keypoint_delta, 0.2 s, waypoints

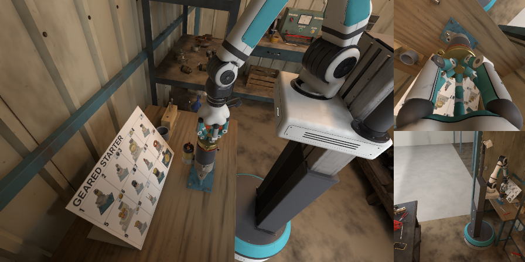R 86 468 462, 0 100 1, -44 1 -90, 16, tips 0 -17 146, 16 -6 146, 9 13 146, -10 13 146, -16 -5 146. Camera 1498, 6 70 72, 100 -8 0

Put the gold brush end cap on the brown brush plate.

R500509500502500503498500495t500528480i464512469m478470470r523472471l537507470
